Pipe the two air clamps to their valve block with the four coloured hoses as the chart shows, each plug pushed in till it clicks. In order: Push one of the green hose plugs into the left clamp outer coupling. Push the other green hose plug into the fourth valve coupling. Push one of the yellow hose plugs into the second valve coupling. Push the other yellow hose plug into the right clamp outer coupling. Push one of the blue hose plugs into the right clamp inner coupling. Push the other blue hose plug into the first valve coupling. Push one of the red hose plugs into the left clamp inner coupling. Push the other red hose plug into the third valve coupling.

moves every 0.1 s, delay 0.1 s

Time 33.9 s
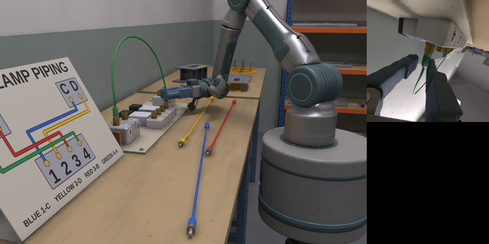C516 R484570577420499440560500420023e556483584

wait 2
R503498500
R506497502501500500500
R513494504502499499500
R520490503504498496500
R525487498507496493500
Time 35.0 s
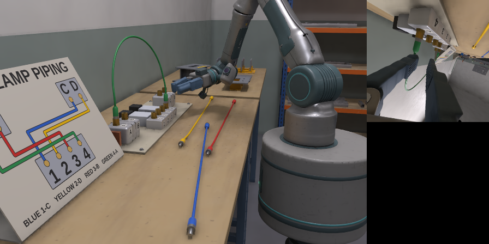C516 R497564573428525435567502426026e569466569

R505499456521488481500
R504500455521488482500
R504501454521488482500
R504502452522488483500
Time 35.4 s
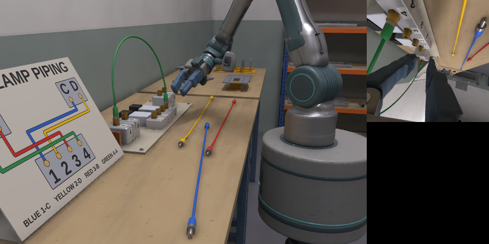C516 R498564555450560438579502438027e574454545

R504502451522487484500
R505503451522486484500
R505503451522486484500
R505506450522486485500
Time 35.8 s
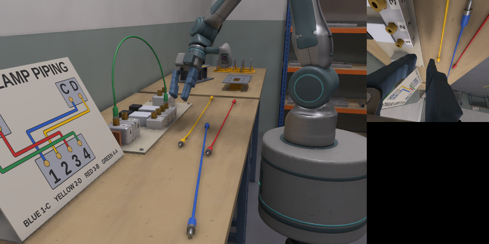C516 R499566535478586454589499454027e580450529

R506508450522486485500
R506514453520486486500
R505520457519488487500
R505525466515490490500
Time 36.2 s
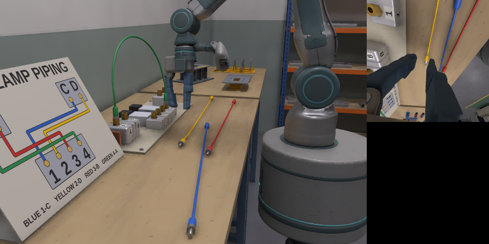C516 R501570515504598481595491471027e573451521

R504525475510493493500
R504521486506496496500
R503514494
R502507499
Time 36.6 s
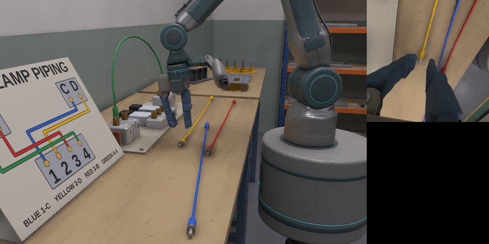C516 R502580506514599497596486477027e564454516

R502501501499500500500
hold
R501499500
hold
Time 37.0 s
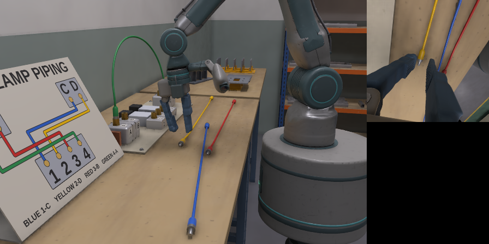C516 R502582506514599497596485477027e563455516

hold
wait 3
R502499502
hold
hold
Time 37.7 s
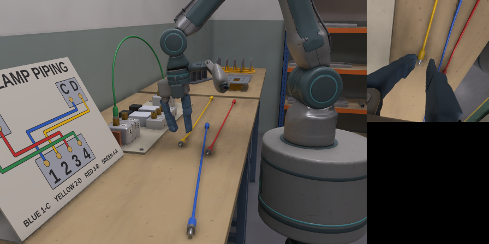C516 R502582506514599496596485477027e563455516

hold
R501504503
R501510506
R501517509
R501520508
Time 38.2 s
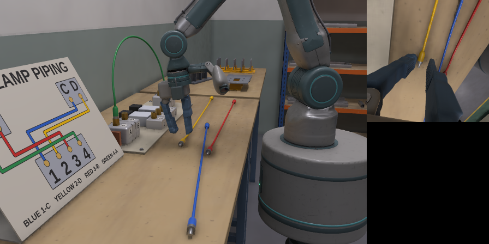C516 R502585507514599496596485477027e561456516

R501518505500501500500
R502513502
R501508501
R501504501
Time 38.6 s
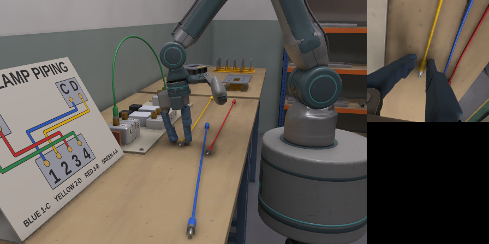C516 R502592509515599496596485477027e556458516

R501501501
hold
R501500501500500500474
hold
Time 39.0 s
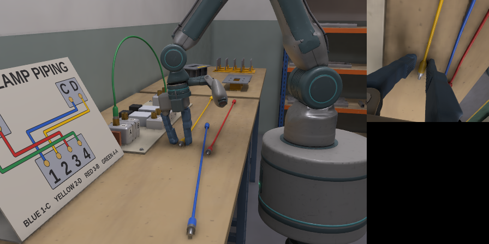C516 R502592509514599496596485477027e556458516

hold
hold
hold
hold
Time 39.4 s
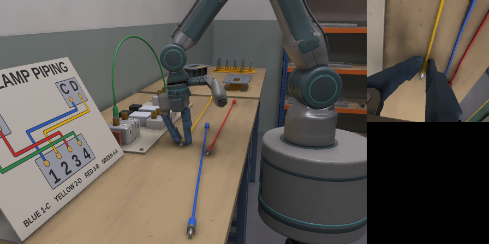C516 R502592509514599496596485477013e556458516

hold
hold
R501496501
R501490501501499501500
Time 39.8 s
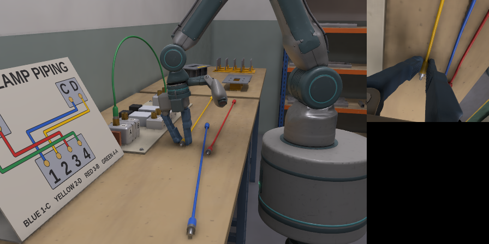C516 R502592509514599496596485477013e556458516

R500479503503498501500
R499470506506497501500
R496464512511495503500
R495464517516493504500
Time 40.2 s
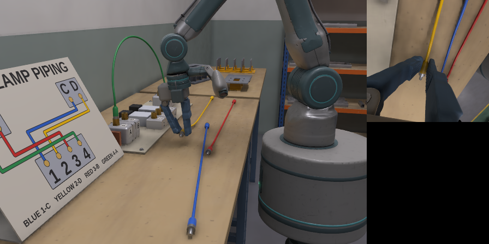C516 R501580513511599508598491481013e564454516

R493469521520492504500
R492475523523491504500
R490481525525490504500
R490484525525490505500
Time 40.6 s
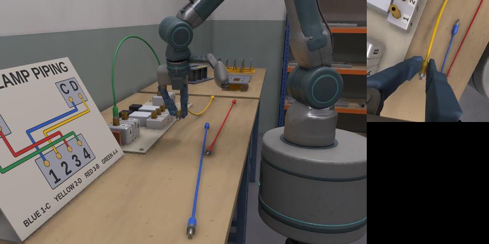C516 R497570522503592540600501492013e569453513

R491486524525490505500
R491487524525490505500
R491488524525490504500
R490488524525490504500
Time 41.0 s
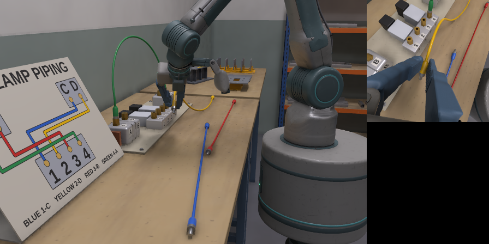C516 R493566531491576565600507505013e567454510

R491489524526490505500
R491489523526491505500
R491489523525491504500
R490489523525491504500
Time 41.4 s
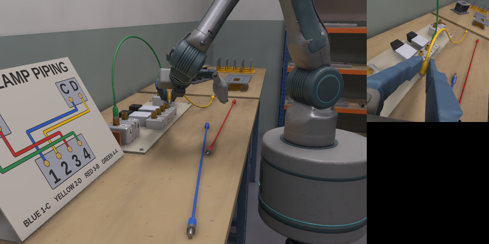C516 R489561540478548585597508521013e560457505

R490491525525491504500
R490493526525491504500
R489497528523492504500
R489502528520493504500
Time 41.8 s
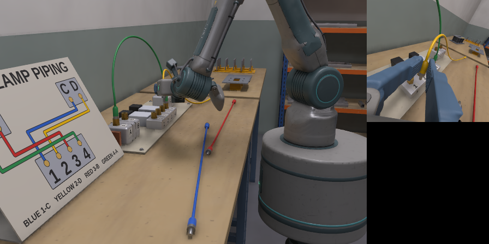C516 R484559550465516592594504535013e547464503

R490506526515495502500
R493508522511497501500
R496506515
R499504508502499501500
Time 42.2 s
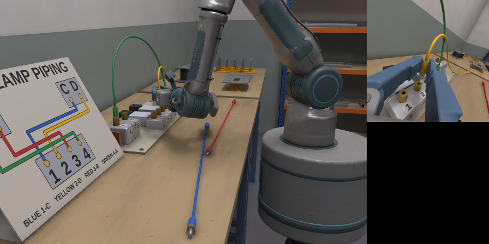C516 R480562559460500592592500540013e535472506

R501501503
R502500502500500500500
R501499501
hold
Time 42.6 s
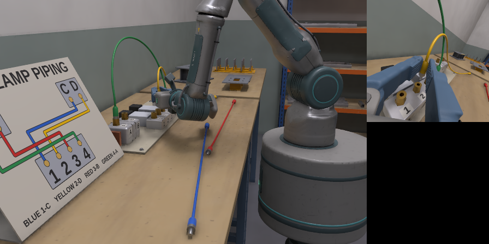C516 R480562560460500591591500540013e534472506

hold
hold
R501502501
R500505502501500500500
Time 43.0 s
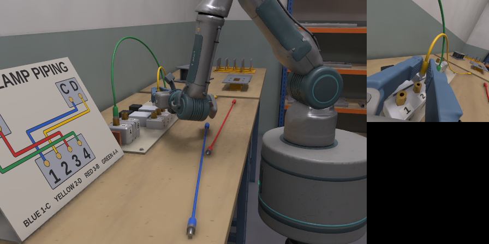C516 R480563560460500591591500540013e534472506

R500508502
R500509501
R501509501
R502508501
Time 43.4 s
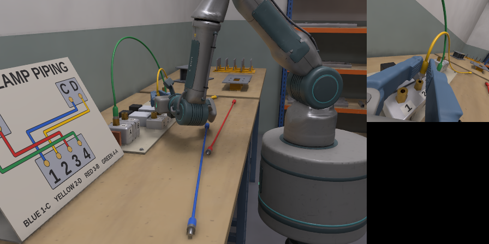C516 R479567560460499591591500540013e530476505

R502506501
R502504500
hold
hold
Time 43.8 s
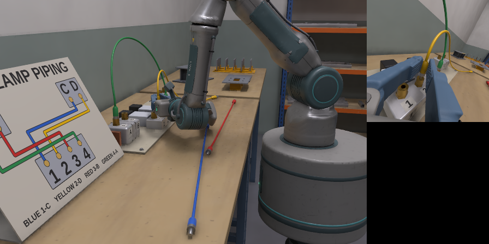C516 R479568560460499592592500540013e529478505

hold
R501502501
R501504501
R501506501
R501507501
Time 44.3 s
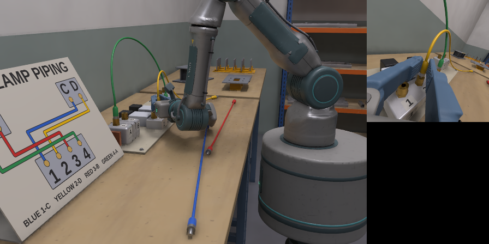C516 R479570560460498591591500540013e528479505

R501508501
R501508501
hold
hold
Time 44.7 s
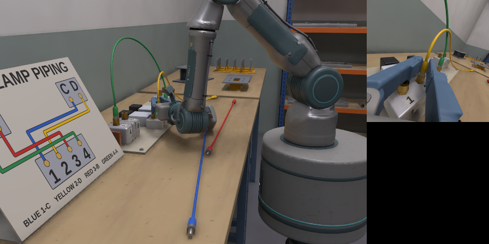C516 R479571560460498591591500540013e526480505

R501501501
R501499501
R501498501
hold
hold
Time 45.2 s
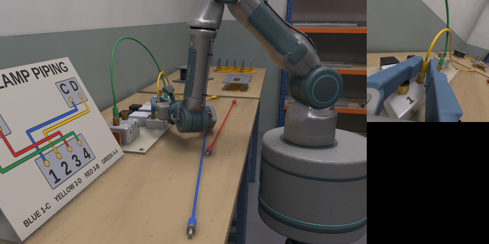C516 R479571560460499591591500540013e527479505

R501498501500500500514
R502498501500500500510
hold
hold
hold
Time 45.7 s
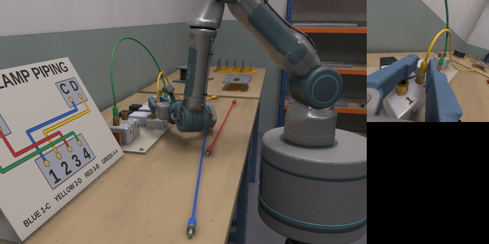C516 R479571560460499591591500540023e527479505

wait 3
R503498499
R505497495500500501500
R509494492498501503500
R515490489495504506500
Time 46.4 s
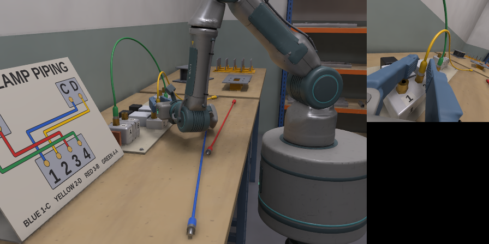C516 R481570558460499592592501540023e528478503

R521485493491508510500
R526482500487512515500
R527482512483516520504
R527484523481519524500
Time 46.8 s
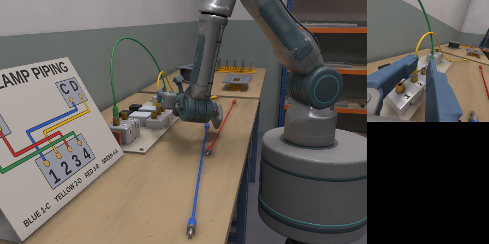C516 R492563559476511597593531519023e539469504

R525487531481521526500
R524489535481521526500
R524490537482522526500
R524490539483523527500
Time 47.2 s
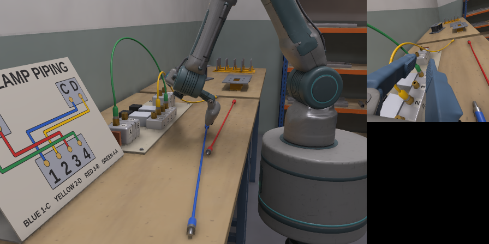C516 R500559572496529595578560485027e552459515

R524492540485524527500
R523493540486525526500
R523494541486526526500
R523494541487527526500
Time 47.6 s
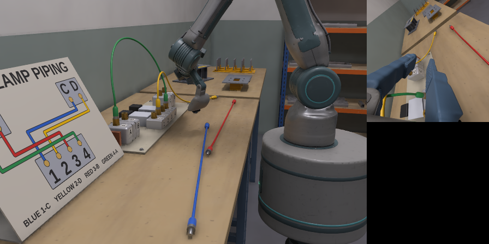C516 R509557588513551585539576449027e565454524

R523494542489527526500
R522495542490528526500
R521497543490529526500
R521499543491531526500
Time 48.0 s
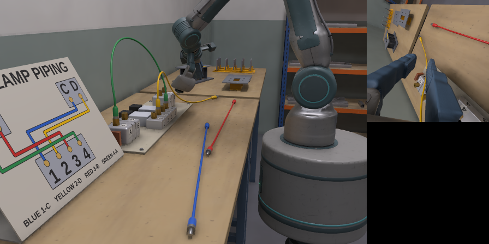C516 R518555606522570568485571431027e573452531

R520500543492532525500
R519502543493533524500
R518503544494533523500
R517505544495534522500
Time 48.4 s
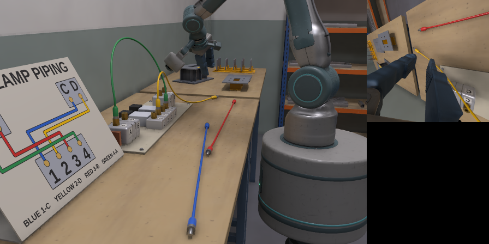C516 R526556625522585549433549445027e574453540

R516506544495535522500
R515508544494536521500
R515509543494536521500
R515511542494536520500
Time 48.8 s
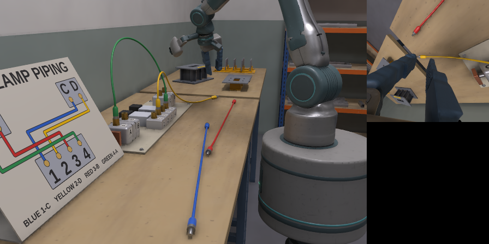C516 R532560643514594530403520485027e573458554

R515513542494537519500
R514515541493537519500
R513519539493536518500
R512523535493533516500
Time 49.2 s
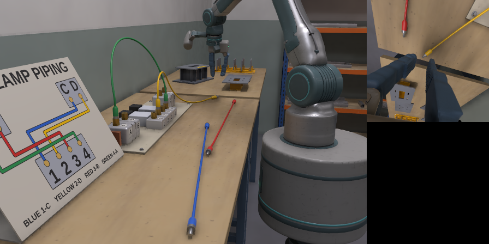C516 R539568663498599514410492543027e575465571

R510526528494527513500
R507526520495520510500
R504520511497512506500
R502513504499506503500
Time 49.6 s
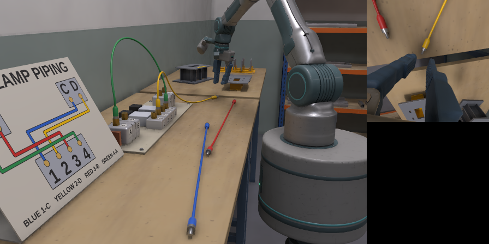C516 R541578671489599509425486565027e576473583

R501506500
hold
hold
hold
hold
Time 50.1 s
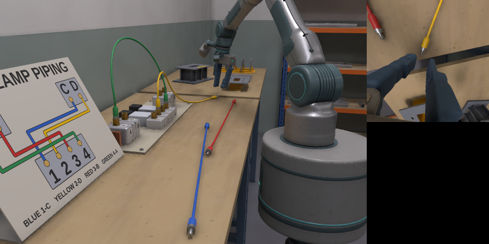C516 R541580671488599509426485566027e577474583

R500499498
R500499497
R500498497
hold
hold
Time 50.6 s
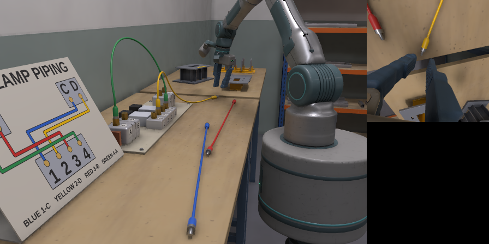C516 R541579670488599510426485565027e576473583

hold
R495504493500502500500
R490509486500504500500
R485516480500505500500
R484520479501505500500
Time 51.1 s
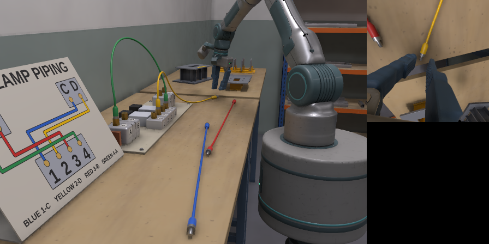C516 R537583666489599510429485569027e574473582

R488522485501504500500
R494519492500502500500
R500514498
R501508499
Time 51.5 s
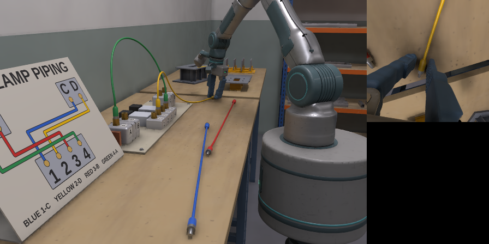C516 R534592662490599510432485571027e572475583

hold
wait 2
R500502498500500500490
R500502498500500500490
R500502498500500500490
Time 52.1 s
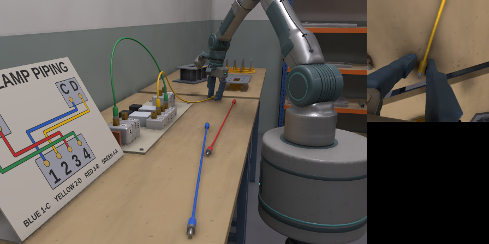C516 R534592662490599511432485571022e571475583

R500502498500500501478
hold
hold
hold
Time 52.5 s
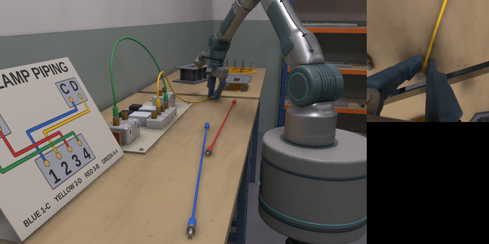C516 R534592662489599511432484571013e572475583

hold
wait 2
R500498498
R500492498
R500479498498500501500
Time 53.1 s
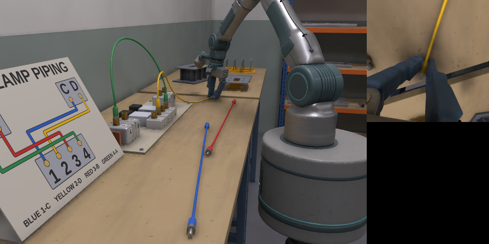C516 R534591662489599510432485571013e572474582

R500466497497500503500
R499454495495501506500
R497448494492501509500
R494446491489501513500
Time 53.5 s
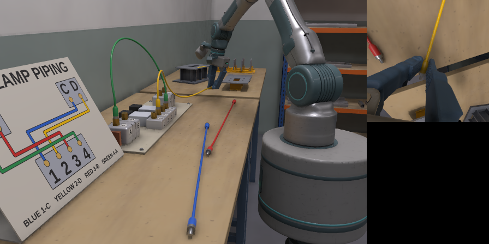C516 R533575661482598504434485573013e576470578

R491450488486501516500
R489456486484501518500
R488461485482500519500
R487466483482499520500
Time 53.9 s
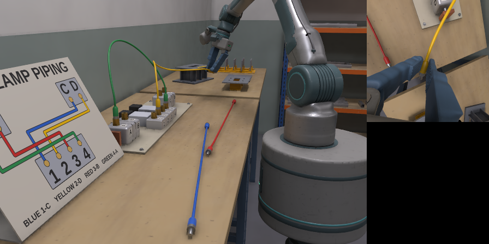C516 R529557656460590485438485577013e581469579

R486470482482499520500
R484474481482499519500
R482477481482499519500
R480482480482499519500
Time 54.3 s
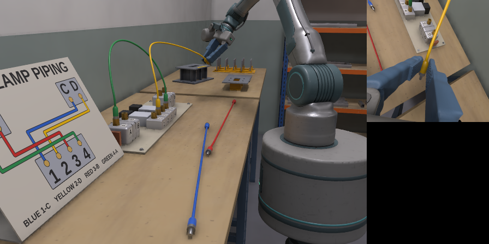C516 R522546649439571465440488579013e583472583

R477485480482499519500
R473490479482499519500
R469494478482499519500
R465500477482498518500
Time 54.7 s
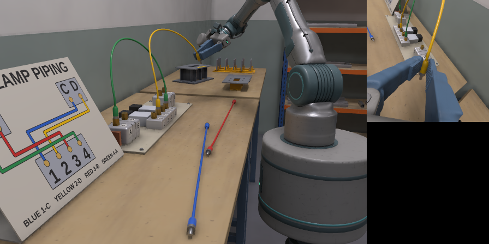C516 R511542641425542449442493581013e581477589

R461506477482498517500
R456513477484498516500
R454518477486499514500
R455522478489499511500
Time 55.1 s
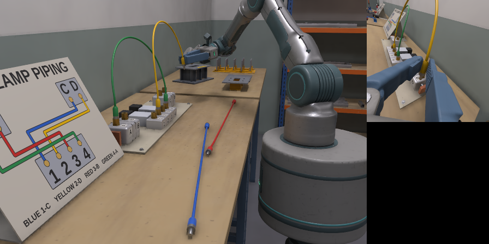C516 R494547632420512441440498580013e572487595

R460523479491500508500
R469520483495500505500
R478516487497500502500
R487510491499500501500
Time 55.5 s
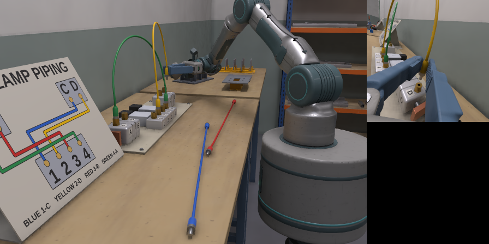C516 R479556626421500439439500579013e562495598

R494505495
hold
R500499498
hold
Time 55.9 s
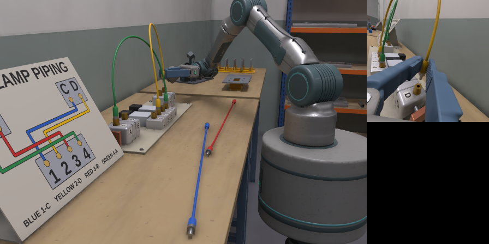C516 R478557625420499440440500580013e561496598

hold
hold
hold
hold
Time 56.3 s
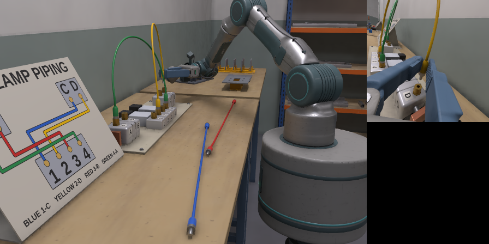C516 R478557625420500440440500580013e561496598

hold
hold
R502502499
R503505500
R503508501
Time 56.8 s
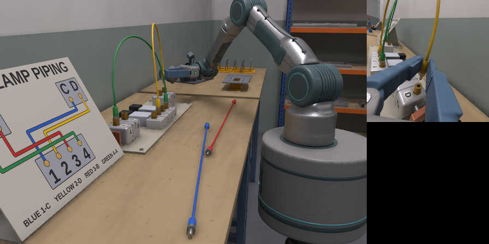C516 R479559625420500440440500580013e561497598

R502508501
R502508500
R501507499
R501506498
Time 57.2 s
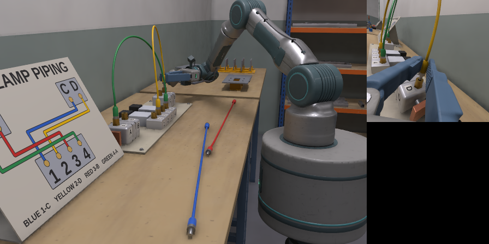C516 R479562626420499440440500580013e561500600

R500504498
hold
hold
hold
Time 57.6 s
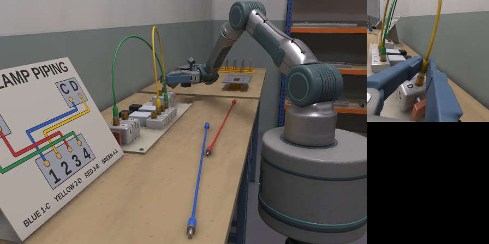C516 R479563626420499440439500580013e561500600

hold
R500502499
R500504499
R500506499
R500508499
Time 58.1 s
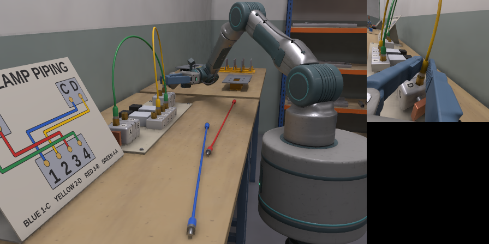C516 R479564626420499439439500580013e560501601

R500509499
R500509499
R500506499
hold
R500503499
